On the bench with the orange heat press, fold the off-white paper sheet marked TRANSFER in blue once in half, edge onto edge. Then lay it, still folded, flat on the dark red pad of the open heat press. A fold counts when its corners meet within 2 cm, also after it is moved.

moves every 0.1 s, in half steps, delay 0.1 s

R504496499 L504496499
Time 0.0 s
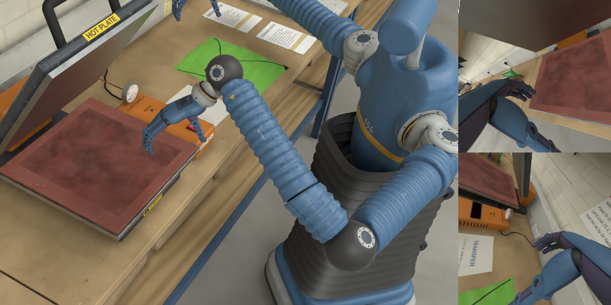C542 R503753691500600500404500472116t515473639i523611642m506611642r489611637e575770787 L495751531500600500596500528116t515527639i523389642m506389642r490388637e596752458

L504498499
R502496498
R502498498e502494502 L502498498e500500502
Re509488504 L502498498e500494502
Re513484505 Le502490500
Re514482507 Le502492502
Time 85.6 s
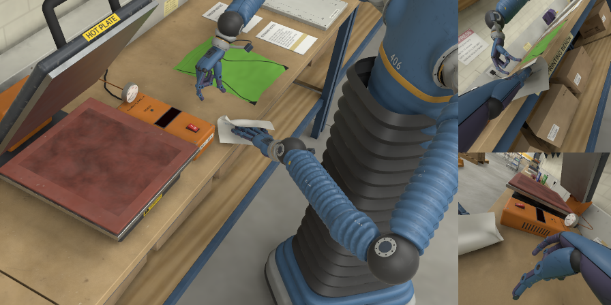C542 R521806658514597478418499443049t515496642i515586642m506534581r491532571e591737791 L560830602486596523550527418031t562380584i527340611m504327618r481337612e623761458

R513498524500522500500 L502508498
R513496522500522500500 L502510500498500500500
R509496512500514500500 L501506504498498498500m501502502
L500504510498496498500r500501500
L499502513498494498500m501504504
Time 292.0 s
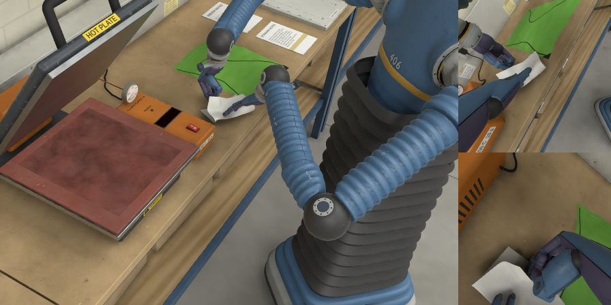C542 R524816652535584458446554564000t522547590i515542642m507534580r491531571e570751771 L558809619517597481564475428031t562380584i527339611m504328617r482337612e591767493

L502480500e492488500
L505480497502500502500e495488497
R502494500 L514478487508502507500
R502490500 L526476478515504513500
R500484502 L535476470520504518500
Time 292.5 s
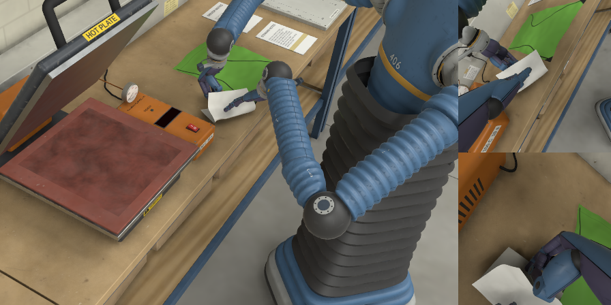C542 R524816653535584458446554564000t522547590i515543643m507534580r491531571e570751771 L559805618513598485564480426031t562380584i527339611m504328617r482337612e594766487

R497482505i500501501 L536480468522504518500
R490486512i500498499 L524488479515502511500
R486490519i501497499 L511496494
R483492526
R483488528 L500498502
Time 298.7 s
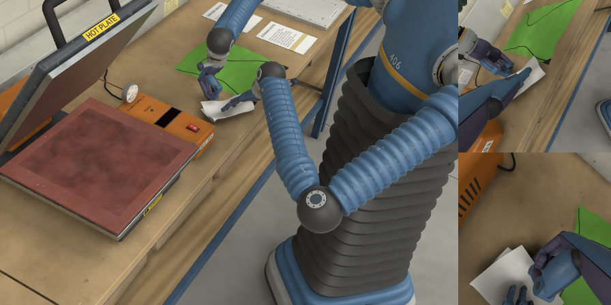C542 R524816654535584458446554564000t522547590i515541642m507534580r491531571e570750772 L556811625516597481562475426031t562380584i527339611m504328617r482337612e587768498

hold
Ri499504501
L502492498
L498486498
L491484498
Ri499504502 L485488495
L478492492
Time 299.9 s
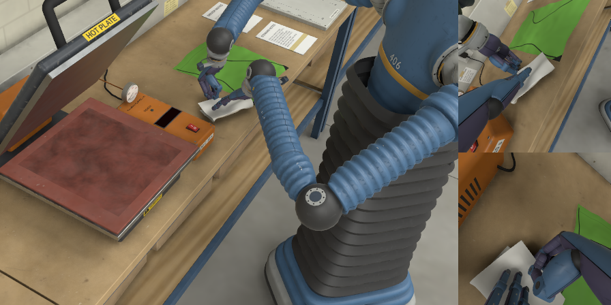C542 R524816654535584458446554564000t522547590i515541642m507534580r491531571e570750772 L546809623516597481562475426031t562380584i527339611m504328617r482337612e586765498

L499508496
L504508497
L505506497
L507504494500498500500
Ri499506502 L509500492
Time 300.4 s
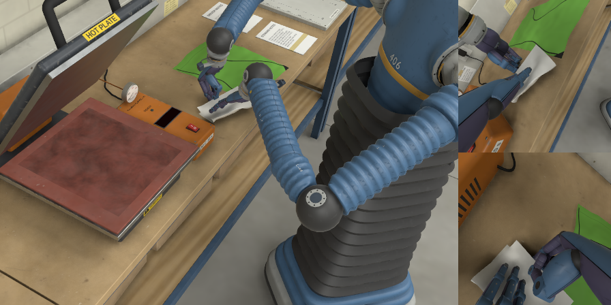C542 R524816654535584458446554564000t522547590i515541642m507534580r491531571e570750772 L546812623516597481562475426031t562380584i527339611m504328617r482337612e587766497

L510498490500498500500
L510496490500496500500
L510496490
L511496492500498500500
L511498492500498500500
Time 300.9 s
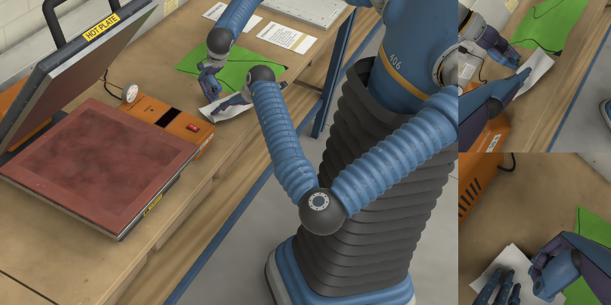C542 R524816654535584458446554564000t522547590i515542642m507534580r491531571e570750772 L548812620517597481564475427031t562380584i527339611m504328617r482337612e589767495

L510498490500496500500
L510496490
L509496492500498500500
Lr499502501
hold
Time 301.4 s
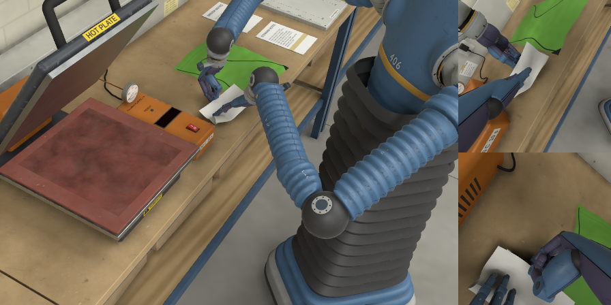C542 R524816654535584458446554564000t522547590i515542642m507534580r491531571e570750772 L550812619517597482565475429031t562380584i527339611m504328617r482336611e590767493

hold
Ri498506503 Lr499502502
hold
hold
hold
hold
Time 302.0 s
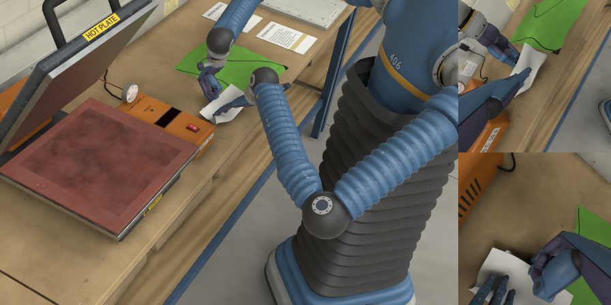C542 R524816654535584458446554564000t522547590i515542643m507534580r491531571e570750772 L550812619517597482565475429031t562380584i527339611m504328617r482337611e590767493

L505498497r500501503
L509496496498500498500
Ri498506502 L511494494r500502503
L511494496498500498500
L513496495498502498500
Ri498507502 L513496495497502496500r500502502
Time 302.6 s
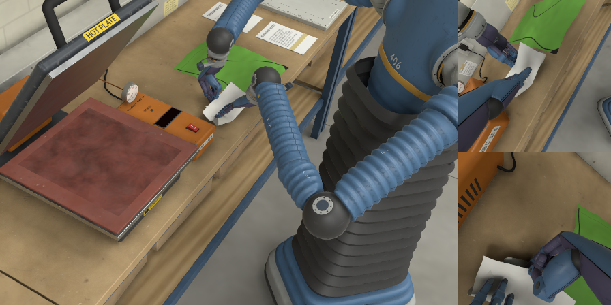C542 R524816654535584458446554564000t522547590i515542642m507534580r491531571e570750772 L552811618517597481565474429031t562380584i527339611m504328617r482339615e590767493

L511496494r500502501e496490499
L511496494497500496500r500502500e496492501
Lr500496493e496496503
Lr500496492
Lr500496493
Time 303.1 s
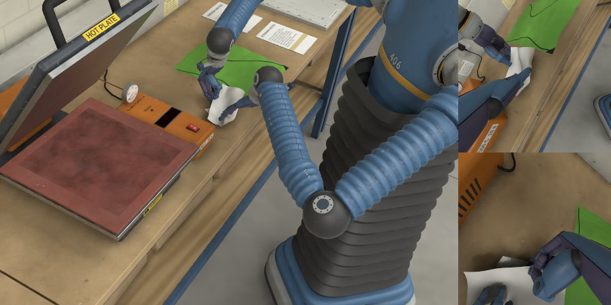C542 R524816654535584458446554564000t522547590i515542642m507534580r491531571e570750772 L554811617519596479564472429031t562380584i527339611m504327617r482339614e590765492

L502496500m501501501r500498499
Lm501501502r500500502
hold
hold
hold
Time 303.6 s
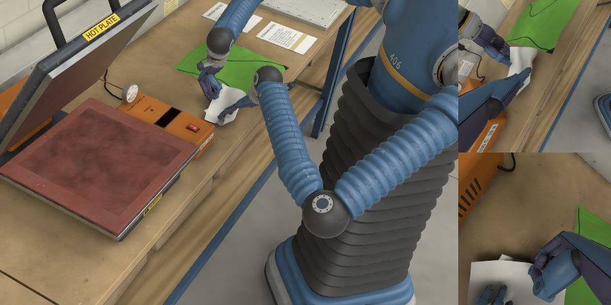C542 R524816654535584458446554564000t522547590i515542642m507534580r491531571e570750772 L554811617519596479564471429031t562380584i527339611m504327617r482337612e590765492

R502494500
R500490502
R499488504 Lm500502502
R495488507i499503501
R490490512
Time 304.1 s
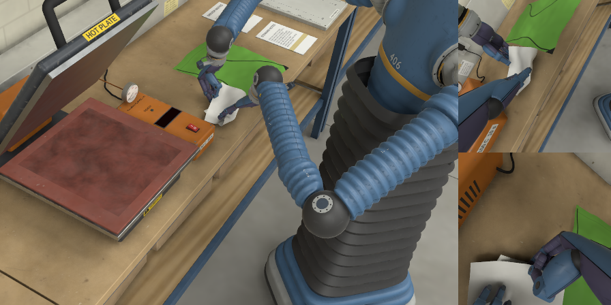C542 R523814655535584458446554564000t522547590i515547644m507535580r491531571e571749773 L554811617519596479564471429031t562380584i527339611m505328618r482337612e590765492

R487492517i500499500
R487494517i501497499 Lm499501501
R487494517i501496498 Lm499500500
R485492517i501496498 Lm500499499
R486490521i500498499
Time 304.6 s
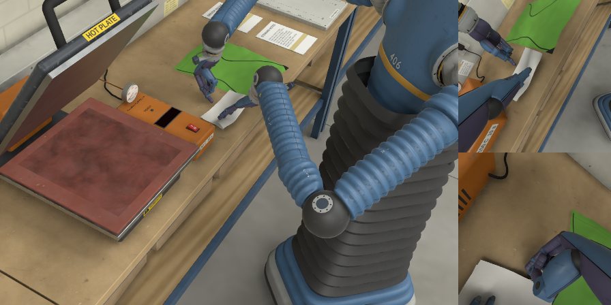C542 R519813660535584458446554564000t522547590i516543642m507534580r491531571e572747775 L554811617519596479564471429031t562380584i527339611m504329618r482337612e590765492

R489476527
R490460533
R491450537
R495452534
R498468521
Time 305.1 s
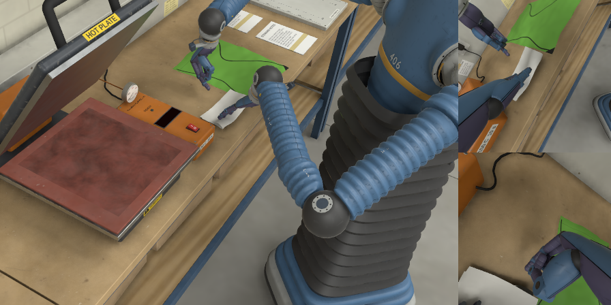C542 R516805668534584458446554564000t522547590i515542642m507534580r491531571e576740780 L554811617519596479564471429031t562380584i527339611m504328618r482337612e590765492

R499486506
hold
hold
hold
hold
L504490499
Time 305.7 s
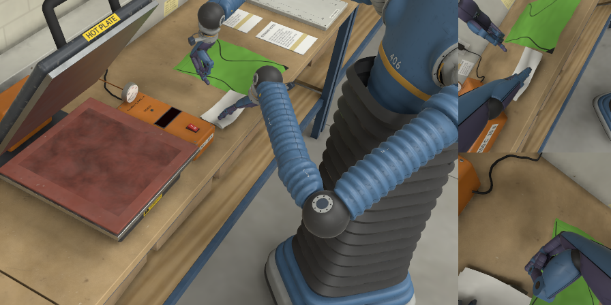C542 R515803669535584458446554564000t522547590i515542642m507534580r491531571e576739781 L554811617519596479564471429031t562380584i527339611m504328618r482337612e590765492

L502484500
L502482498
L502484498
L504484499
L504482499
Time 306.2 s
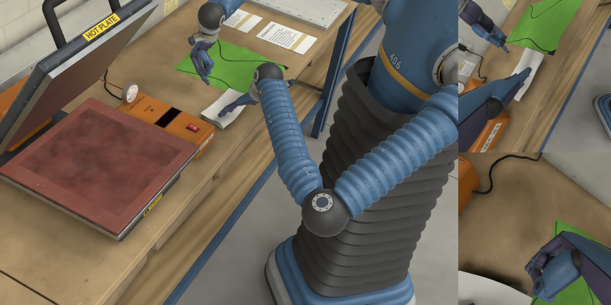C542 R515803669535584458446554564000t522547590i515542642m507534580r491531571e576739781 L554808617519596479564471429031t562380584i527339611m504328618r482337612e589764492

L502482500
L502482500
L504482497
L507480494503500504500
L522484487510500510500
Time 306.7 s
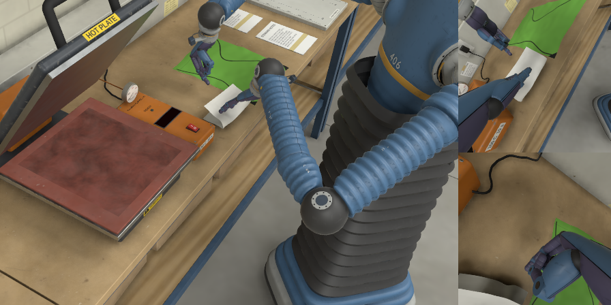C542 R515803669535584458446554564000t522547590i515542642m507534580r491531571e576739781 L554803617518596479564472428031t562380584i527339611m504328618r482337612e589762491

L539488480518500517500
L552490473523500522500
L552492473523500522500
L533494483515500513500
hold
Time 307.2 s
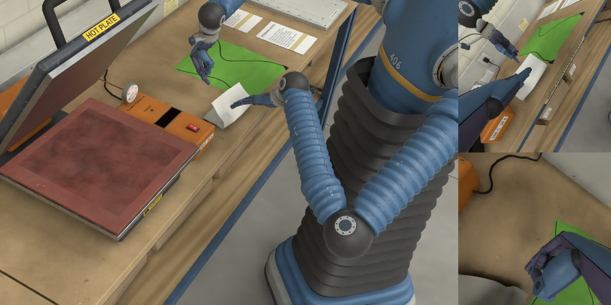C542 R516803669534584458446554564000t522547590i515542642m507534580r491531571e577739781 L564802612502600496567496426031t562380584i527339611m504328618r482337612e604768477

hold
hold
R504496499 L504498499
hold
R504494497
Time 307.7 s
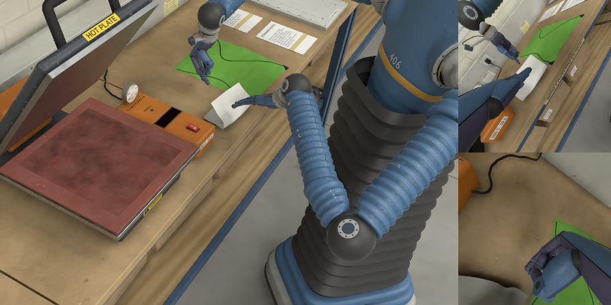C542 R516803670535584458446554564000t522547590i515542642m507534580r491531571e576739781 L564802612503600496567495426031t562380584i527339611m504328618r482337612e604768478

hold
hold
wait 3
L502496498
hold
hold
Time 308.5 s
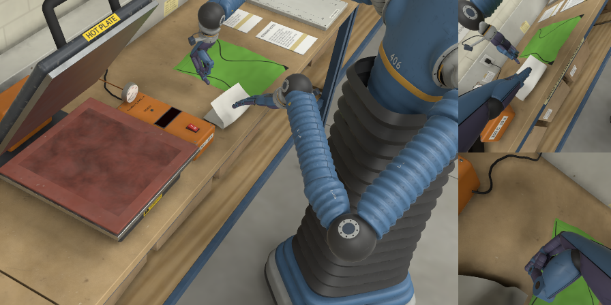C542 R515803669535584458446554564000t522547590i515542642m507534580r491531571e576739781 L564802612503600496567495426031t562380584i527339611m504328618r482337612e604768477

hold
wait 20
L501492524494494493500
L500484549487486486500
R502498500 L497480562484482483500
L496484560484482483500e425488589
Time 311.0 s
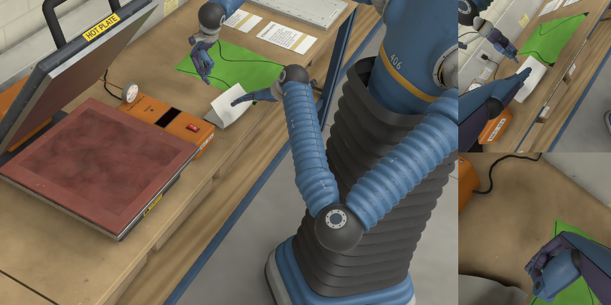C542 R516803669535584458446554564000t522547590i515542642m507534580r491531571e577739781 L564800618510599491571487431031t562380584i527339611m504328618r482337612e597768485

L497494546487486488500
R504494497 L496504531492490493500
L495512515497496496500
L493516508
L493518504
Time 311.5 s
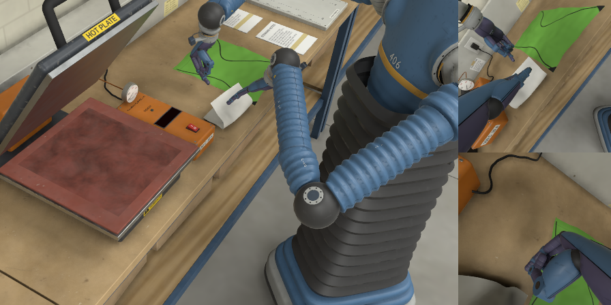C542 R516803669535584458446554564000t522547590i515542642m507534580r491531571e576739781 L562802628520597484575475439031t562380584i527339611m504328618r482337612e586768501

L493516504
L493514506
L491514506
L491514506
L493512504
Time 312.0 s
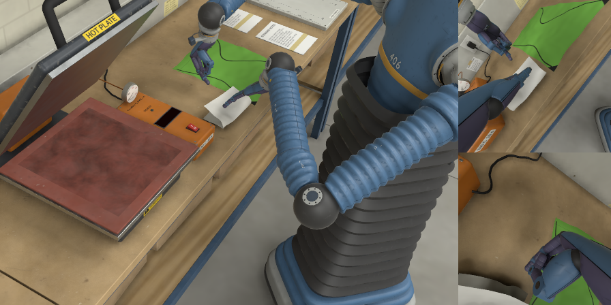C542 R515803670535584458446554564000t522547590i515542642m507534580r491531571e576739781 L559807630520597484575475439031t562380584i527339611m504328618r482337612e586770503

L498506502
hold
hold
hold
hold
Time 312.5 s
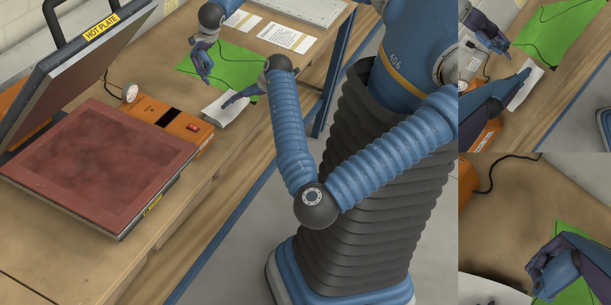C542 R515803669535584458446554564000t522547590i515542642m507534580r491531571e576739781 L559808630520597484575475439031t562380584i527339611m504328618r482337612e586771503

R508498472502484502500
R513500446503470504500
R516500431503464504500
R517500433505464505500 L502498498
R518502441505470505500
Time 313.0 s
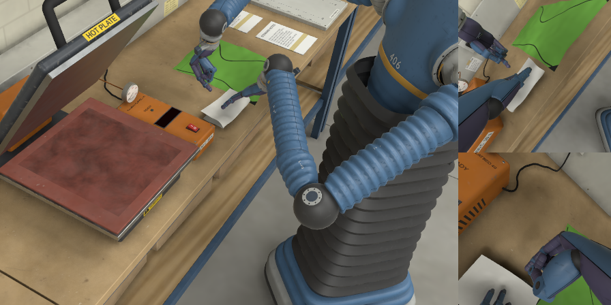C542 R518804659541585468433552553000t522547590i515542642m507534580r491531571e571743775 L559808630519597484575475439031t562380584i527339611m504328618r482337612e586771503

R518506451503480505500
R519510463503490505500
R519514474
R513516483500500502500 L502496500
R508516490500500502500
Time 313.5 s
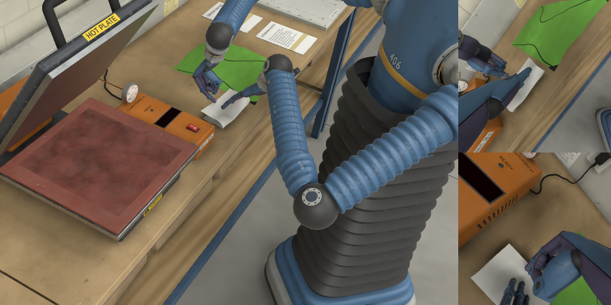C542 R522808649541588476425548545000t522547590i515542642m507534580r491531571e564749767 L559808630519597484575475439031t562380584i527339611m504328618r482337612e586771503

R505512495
R503510495
R502510498
R502510500
R504510499
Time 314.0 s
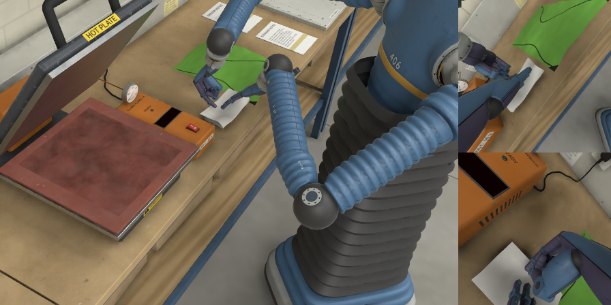C542 R522812648541588476424547545000t522547590i515542642m507534580r491531571e564751766 L559808630519597484575475439031t562380584i527339611m504328618r482337612e586771503

R504508499
R502504498
R502500498
hold
R504496499
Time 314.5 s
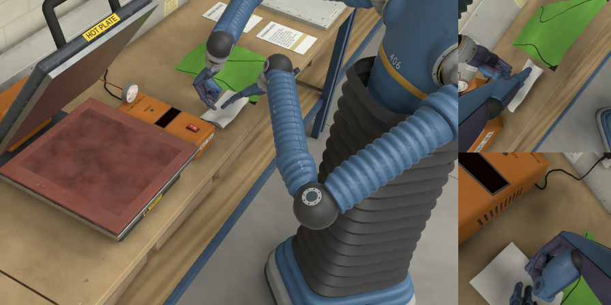C542 R522814648541588476424547545000t522547590i515542642m507534580r491531571e564752766 L559808630519597484575475439031t562380584i527339611m504328618r482337612e586771503

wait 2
R502498500 L505482497498498498500
R502500500 L507468496
L511462494497498496500
L516462490494496493500
L529462482492494489500
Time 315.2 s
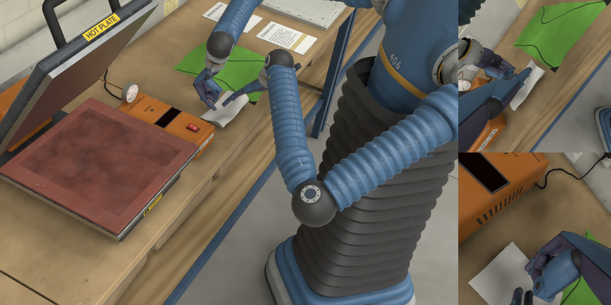C542 R522814648541588476424547545000t522547590i515542642m507534580r491531571e565752766 L560803629521596483576473441031t562380584i527339611m504328618r482337612e584768504

L541464471489494486500
L550470465488494484500e496482489
L550474465488492484500
L537492474491494486500
L525512483494496491500
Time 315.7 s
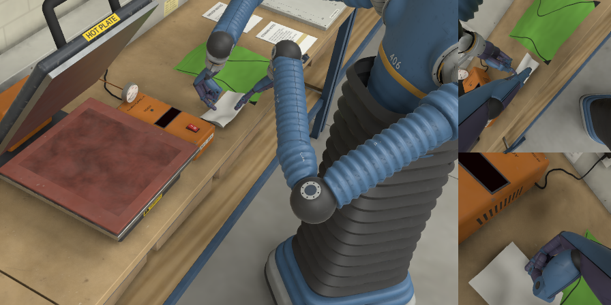C542 R522814648541588476424547545000t522547590i515542642m507534580r491531571e564752766 L570795622534591476575459448031t562380584i527339611m504328618r482337612e583764502

L512528491
L505532497
L502534500
L500532500
L502518500500500500500
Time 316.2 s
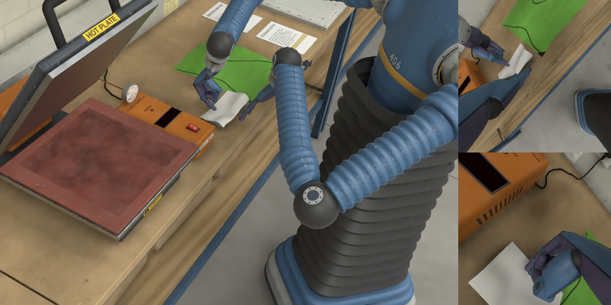C542 R522814648541588476424547545000t522547590i515542642m507534580r491531571e565752766 L573803620538589474574454451031t562380584i527339611m504328618r482337612e586768501

L502504500
L502498500
hold
hold
L495496503
L487494507
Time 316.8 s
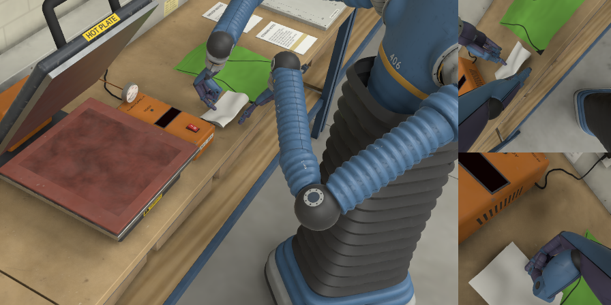C542 R522814648541588476424547545000t522547590i515542642m507534580r491531571e565752766 L573804620538589474574454451031t562380584i527339611m504328618r482337612e586769501

L486494509
L489496508
L493496506
L494496501
L494496501
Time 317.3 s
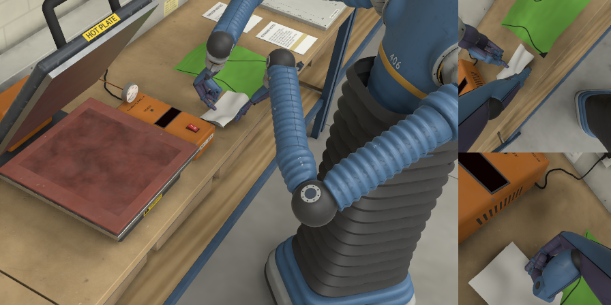C542 R522814648541588476424547545000t522547590i515542642m507534580r491531571e565752766 L569804622538589474574454451031t562380584i527339611m504328618r482337612e584768503

L496498501
L496498503
L496496503
hold
hold
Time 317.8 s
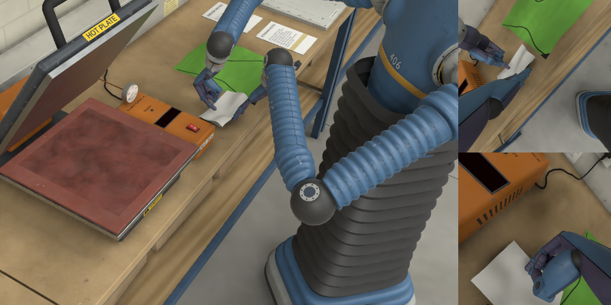C542 R522814648541588476424547545000t522547590i515542642m507534580r491531571e565752766 L568804623538589474574454451031t562380584i527339611m504328618r482337612e584768504

hold
R502498498 L504494497497500496500
R502500498 L505490497497500495500
L504486499497500495500
R504500499 L504486499497500495500
L502486500497500495500
